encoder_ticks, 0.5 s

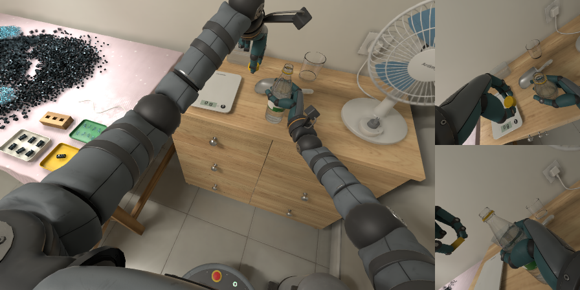R joints 52 4 -64 31 -138 -23 -91, 671 43 116, 40 91 -8, 91 -39 14, 26, tips 16 31 122, 21 84 126, 4 62 124, -12 72 122, -27 90 109. L joints 68 8 -30 62 20 -85 26, 643 106 211, 4 -3 -100, -100 -5 -4, 24, tips 16 -26 124, 24 -64 125, 6 -67 125, -10 -42 56, -22 -42 51. Torso joints 731. Camera 125 25 561, 53 20 -83, 34 -94 0
2638,2089,1322,2401,476,1785,1013,26,16,31,122,21,84,126,4,62,124,-12,72,122,-27,90,109,2822,2135,1702,2758,2272,1080,2345,24,16,-26,124,24,-64,125,6,-67,125,-10,-42,56,-22,-42,51,731

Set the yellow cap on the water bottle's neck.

2640,2083,1316,2388,474,1778,1019,11,16,45,118,21,81,126,4,52,120,-12,72,122,-27,89,109,2999,1981,1571,2508,2263,1100,2536,9,17,-41,121,23,-57,123,6,-60,123,-11,-43,55,-22,-42,51,734
